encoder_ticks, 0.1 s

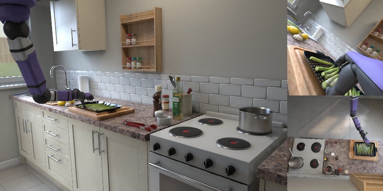R joints -25 14 75 -8 -20 0, 570 326 987, 45 30 -84, 70 46 54, 74, tips 12 6 122, 21 95 122, 4 95 123, -12 95 120, -28 94 102. Torso joints 529. Base. Camera -431 -1297 1345, 70 69 -16, 70 -71 -2
1765,2206,2904,1953,1826,2047,74,12,6,122,21,95,122,4,95,123,-12,95,120,-28,94,102,529,0,0,2048

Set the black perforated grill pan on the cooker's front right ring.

1733,2157,2963,1984,1815,2050,83,16,-3,121,21,94,122,4,95,123,-12,96,120,-28,95,102,529,0,0,2048
